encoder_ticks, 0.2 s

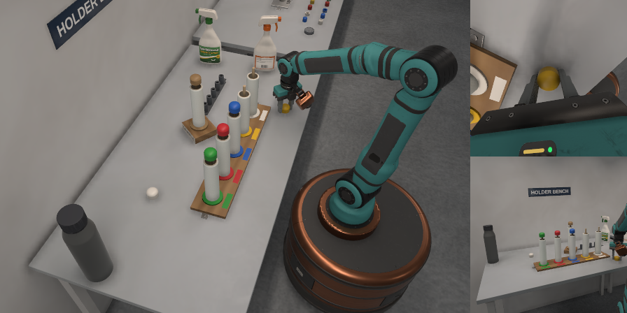R joints 36 -11 132 0 59 -165, 407 -247 14, 0 0 -100, -77 -63 0, 40. Base. Camera 304 1065 1145, 16 -65 -74, -97 -25 1
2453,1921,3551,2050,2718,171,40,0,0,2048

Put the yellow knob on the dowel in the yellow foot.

2453,1915,3542,2050,2733,171,30,0,0,2048
